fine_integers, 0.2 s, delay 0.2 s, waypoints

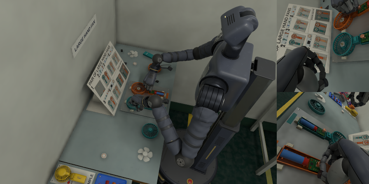R 417 -74 37, 0 5 -100, 0 100 5, 0, tips 17 40 107, 20 51 109, 7 43 74, -10 40 66, -21 39 60. L 421 185 138, 28 21 -94, -70 71 -5, 0, tips 17 -40 106, 19 -52 107, 7 -44 68, -10 -42 60, -21 -41 55. Base. Camera 159 880 1169, 22 -61 -76, -91 -40 6
41683,-7407,3742,29,-31386,-832,0,1742,3990,10709,1965,5149,10863,658,4317,7422,-1020,3999,6577,-2137,3919,5981,42055,18474,13793,-10755,25785,1241,0,1724,-3978,10581,1927,-5160,10723,676,-4391,6800,-1005,-4179,6049,-2112,-4055,5465,0,0,0

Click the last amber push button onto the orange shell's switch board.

41703,-7403,1405,22,-31418,-756,29,1814,4775,10192,2065,4264,10317,662,4325,6998,-1020,3998,6276,-2057,3923,5562,42021,18452,13775,-10754,25785,1242,41,1760,-4172,10563,2037,-5065,10690,673,-4397,6820,-1025,-4174,5968,-2068,-4059,5469,-16,0,-4
